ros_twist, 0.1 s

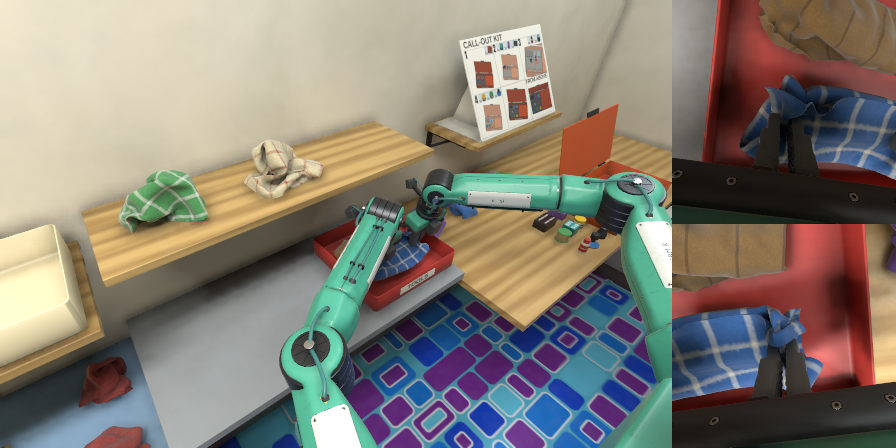R 708 -364 921, 23 0 -97, 1 -100 0, 5. L 709 -221 921, 25 -17 -95, 1 -98 18, 8. Base. Camera 183 281 1605, 64 -46 -61, -58 -81 -1

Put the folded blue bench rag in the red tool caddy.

right_twist: {linear: {x: 0.003, y: 0.003, z: -0.004}, angular: {x: 0.00, y: 0.00, z: 0.00}}
right_gripper: {position: 0.000}
left_twist: {linear: {x: -0.004, y: 0.000, z: -0.013}, angular: {x: 0.00, y: 0.00, z: 0.00}}
left_gripper: {position: 0.004}
cmd_vel: {linear: {x: 0.000, y: 0.000}, angular: {z: 0.00}}
